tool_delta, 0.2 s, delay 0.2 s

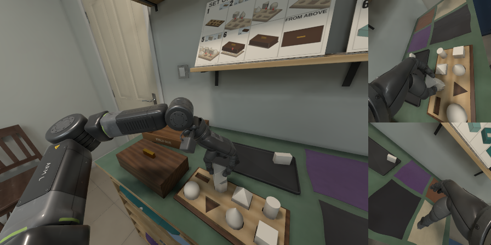R 464 146 23, 0 100 0, 56 0 83, 96, tips 15 -12 123, 21 106 124, 4 106 125, -13 107 122, -28 104 102. L 84 307 280, 0 100 2, -100 0 4, 27, tips 15 -20 124, 25 -57 126, 6 -68 125, -10 -43 56, -22 -42 51. Base. Head 34 17. Camera 430, -4 43 90, 100 10 0

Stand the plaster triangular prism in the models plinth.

R500501500 L531525507500500506485t502486497i498508497m500506498r500500500l501501501 B500500500
